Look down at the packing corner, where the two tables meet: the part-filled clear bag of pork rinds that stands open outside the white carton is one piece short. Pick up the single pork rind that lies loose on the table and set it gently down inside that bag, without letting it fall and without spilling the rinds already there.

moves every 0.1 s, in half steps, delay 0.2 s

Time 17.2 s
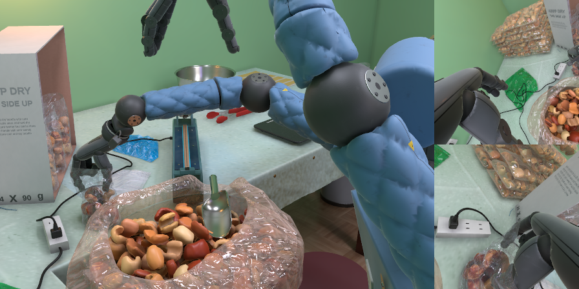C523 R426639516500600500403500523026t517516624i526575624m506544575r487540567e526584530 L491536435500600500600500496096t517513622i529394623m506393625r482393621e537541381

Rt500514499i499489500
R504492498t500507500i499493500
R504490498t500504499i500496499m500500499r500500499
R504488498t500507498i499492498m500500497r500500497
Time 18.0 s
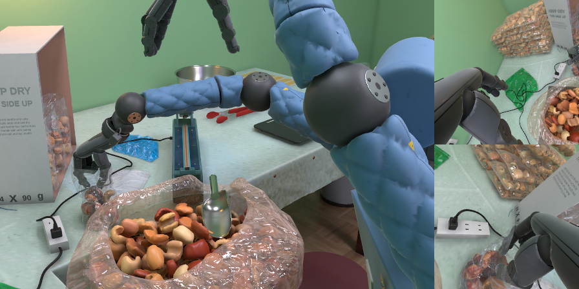C523 R426637516500600500403500523000t517534622i524557623m506544573r487540564e527583529 L491536435500600500600500496096t517513622i529394623m506393625r482393621e537541381

Rt500501500i500499500m500500501r500500501
Rt500504499i500497499
Rt500506499i499495499m500500498r500500498
Rt500501500i500501500m500500499r500500499
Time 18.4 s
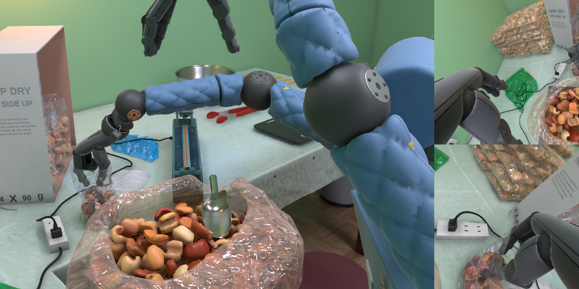C523 R426636516500600500403500523004t517532623i525561624m506544575r487540567e527583529 L491536435500600500600500496096t517513622i529394623m506393625r482393621e537541381

R502486499t500498501m500500501r500499500
R502468499t500490501i501510501m500500501r500500501
R503446497t500483501i502516501m500500501r500500501
R505426496t500482500i502517501
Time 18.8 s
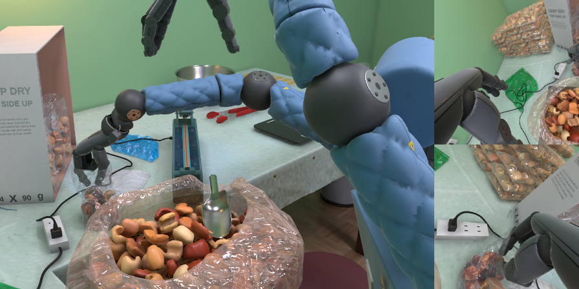C523 R426634516500600500403500523003t517533623i525561624m506544575r487540566e527582529 L491536435500600500600500496096t517513622i529394623m506393625r482393621e537541381

R503410497
R504404498
R511408495
R525414493e503478492
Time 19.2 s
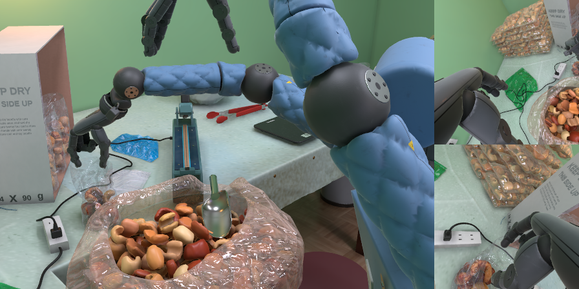C523 R426618516500600500403500523029t517515624i526578625m506544575r487540567e527575526 L491536435500600500600500496096t517513622i529394623m506393625r482393621e537541381

R545428487e523480512
R565450483
R569468483
R557478486
